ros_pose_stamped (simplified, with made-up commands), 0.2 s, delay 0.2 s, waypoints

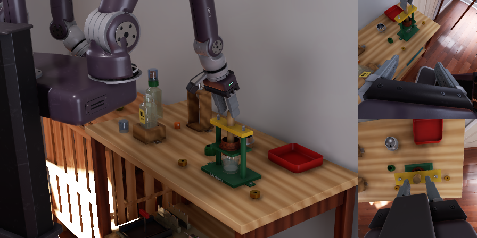R 433 -290 211, 33 -9 -94, -27 -96 0, 42. L 281 8 286, 17 -66 -73, -98 -18 -7, 94. Base. Camera -990 -1099 813, 77 53 -36, 56 -83 -3
right_pose: {position: {x: 0.4329, y: -0.2904, z: 0.2112}, orientation: {x: 0.975, y: -0.137, z: 0.174, w: 0.022}}
right_gripper: {position: 0.0420}
left_pose: {position: {x: 0.2808, y: 0.0080, z: 0.2856}, orientation: {x: 0.708, y: -0.604, z: 0.301, w: 0.208}}
left_gripper: {position: 0.0940}
base: {forward: 0.0000, left: 0.0000, turn_left: 0.000}

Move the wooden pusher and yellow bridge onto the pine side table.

right_pose: {position: {x: 0.4433, y: -0.2937, z: 0.1866}, orientation: {x: 0.976, y: -0.132, z: 0.171, w: 0.023}}
left_pose: {position: {x: 0.2812, y: 0.0076, z: 0.2854}, orientation: {x: 0.708, y: -0.604, z: 0.301, w: 0.208}}
base: {forward: -0.0005, left: 0.0002, turn_left: 0.000}
